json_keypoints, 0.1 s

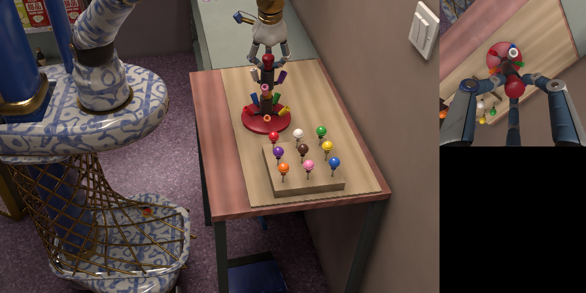R 518 -3 211, 2 19 -98, 88 45 11, 29, tips 0 -22 145, 21 14 146, -16 12 145. Base. Camera 391 -1074 916, -1 73 -69, 100 -2 -4
{"arm": {"points": [515.2, -25.9, 328.7, 496.5, -14.0, 208.2, 539.8, 8.2, 213.6], "thumb": [0.0, -21.7, 144.9], "index": [21.5, 14.4, 145.9], "middle": [-15.8, 12.1, 145.4]}, "base": [0.0, 0.0, 0.000]}

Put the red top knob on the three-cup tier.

{"arm": {"points": [515.2, -25.8, 328.8, 494.0, -15.2, 208.0, 542.3, 9.7, 214.1], "thumb": [0.0, -24.7, 145.0], "index": [22.6, 14.7, 145.5], "middle": [-19.9, 13.8, 145.4]}, "base": [0.1, 0.0, 0.000]}
